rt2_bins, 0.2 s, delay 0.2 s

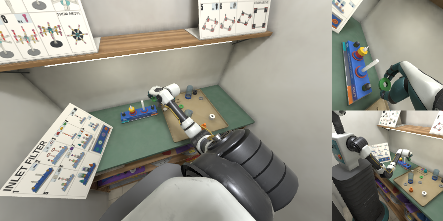R 564 -343 157, 35 -11 -93, 88 38 28, 34, tips 15 21 125, 24 69 126, 6 70 125, -10 42 59, -21 40 53. Base. Head -38 50. Camera 52 -53 720, 51 -39 -77, -62 -79 0

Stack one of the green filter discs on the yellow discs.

0 142 160 130 132 142 128 206 128 128 128 128 128 128 128 128 128 128 128 128 128 128 128 128 128 128 128 128
